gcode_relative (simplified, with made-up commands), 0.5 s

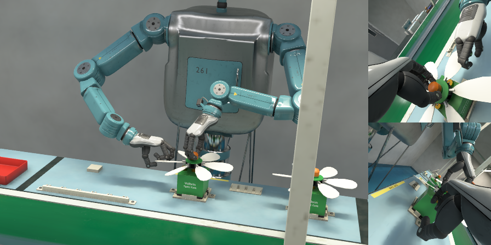R 343 -119 78, -2 44 -90, -4 90 44, 22, tips 16 21 107, 17 73 107, 7 43 74. L 373 -2 143, 1 1 -100, -91 42 0, 18, tips 20 -30 124, 24 -65 125, 5 -59 123. Base. Camera 2046 339 810, -93 -21 -31, -24 97 5

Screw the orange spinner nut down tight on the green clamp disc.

T1 G91 G1 X0.0 Y0.0 Z0.0 A0.0 B0.0 C0.0 S22.3
T1 M100 (middle) -1.0 1.0 -0.2
T2 G91 G1 X-0.3 Y0.1 Z0.9 A-0.2 B0.0 C-15.1 S0.7
T2 M100 (thumb) -1.6 -8.5 -5.1
T2 M100 (index) -1.2 5.2 -2.7
T2 M100 (middle) -0.3 2.9 -1.7
